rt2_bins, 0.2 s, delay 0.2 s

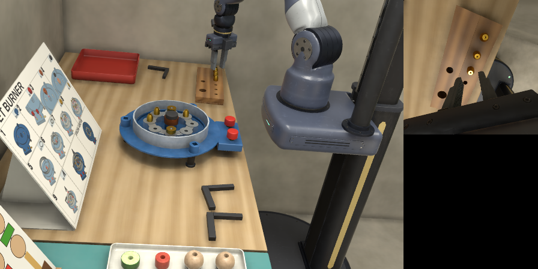R 292 -341 85, 0 0 -100, -83 -56 0, 32. Base. Camera 486 1201 701, -9 -86 -51, -99 4 11

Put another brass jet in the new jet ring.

0 128 128 120 128 128 128 181 128 128 128
